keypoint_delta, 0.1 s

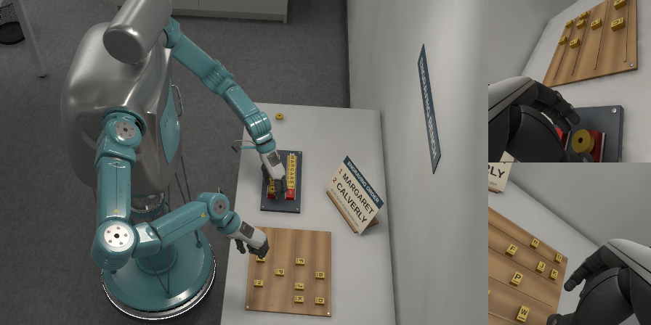R 22 1470 895, 0 100 0, 95 0 -32, 21, tips 15 22 124, 15 72 126, 6 43 74. L 93 1591 1216, 0 100 0, -60 0 80, 36, tips 15 -21 124, 24 -72 126, 7 -72 125. Base. Camera 2446, 0 77 64, 100 0 0

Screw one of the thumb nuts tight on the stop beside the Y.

R500500500503500498495500501t500500500i500499500m500500500 L500499499482501487519501514t501500500i500500500m500501500 B500500500
